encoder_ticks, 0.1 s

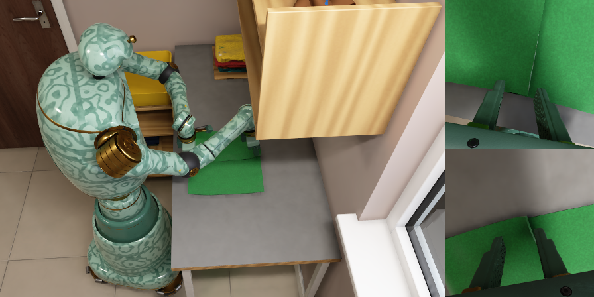R joints 43 -12 -18 67 138 116 -2, 571 -66 854, 21 -1 -98, -27 -96 -5, 36. L joints 60 10 -90 109 89 -122 -58, 322 -18 856, 12 3 -99, -27 -96 -6, 36. Torso joints 356. Base. Camera 104 -1034 2193, 20 59 -78, 95 -32 0
2536,1912,1846,2808,3616,3367,2029,36,2726,2158,1028,3287,3062,664,1393,36,356,0,0,2048

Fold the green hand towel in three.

2534,1910,1847,2807,3616,3361,2031,36,2720,2159,1027,3285,3053,669,1388,36,356,0,0,2048
